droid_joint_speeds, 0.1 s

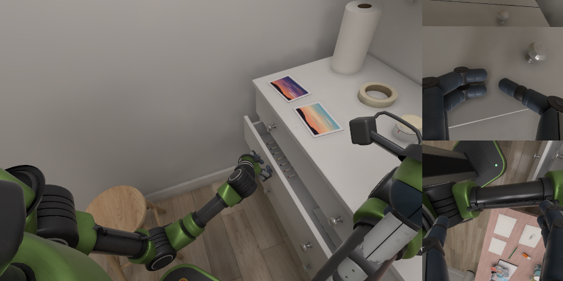R joints 23 78 119 -3 108 2, 255 -289 1066, -23 11 -97, 86 -44 -25, 126, tips 0 -75 146, 12 74 147, -12 74 147. L joints -32 13 98 130 64 96, 654 -31 555, 64 -29 -71, 61 75 24, 14, tips 0 16 129, 12 -15 131, -12 -15 130. Torso joints 224. Camera 117 -207 1361, 53 42 -74, 48 -87 -15

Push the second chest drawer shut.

[0.00, 0.00, 0.00, 0.00, 0.00, 0.00, 0.00, 0.000, 0.000, 0.000, 0.000, 0.000, 0.000, 0.000, 0.000, 0.000, -0.05, 0.28, -0.41, -0.08, -0.05, 0.15, 0.88, 0.000, 0.000, 0.000, 0.000, 0.000, 0.000, 0.000, -0.012, 0.005, 0.000]
